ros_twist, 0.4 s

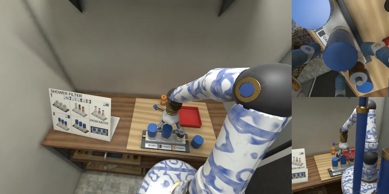R 394 63 178, 0 1 -100, 50 -87 -1, 68, tips 0 -42 147, 37 22 147, -36 21 147. Base. Head 5 47. Camera 19 158 820, 68 5 -73, 8 -100 0

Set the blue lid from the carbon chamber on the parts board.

twist: {linear: {x: 0.000, y: 0.000, z: -0.029}, angular: {x: 0.01, y: 0.00, z: -1.86}}
gripper: {position: 0.058}
thumb: {thumb_x: 0.000, thumb_y: 0.016, thumb_z: 0.001}
index: {index_x: -0.013, index_y: -0.006, index_z: 0.001}
middle: {middle_x: 0.009, middle_y: -0.006, middle_z: 0.000}
cmd_vel: {linear: {x: 0.000, y: 0.000}, angular: {z: 0.000}}
head: {pan: 0.00, tilt: 0.00}
